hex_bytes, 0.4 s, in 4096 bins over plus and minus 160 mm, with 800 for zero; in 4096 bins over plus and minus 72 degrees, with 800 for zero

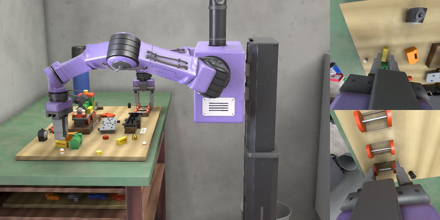R -101 488 2073, 0 100 1, -100 0 6, 55. L -367 464 1550, 0 100 0, 34 0 94, 23. Base. Camera 526, 0 24 97, 100 2 0

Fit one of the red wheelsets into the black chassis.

7FE8007CD7FF7F980085C800800800800800800C0E800800800
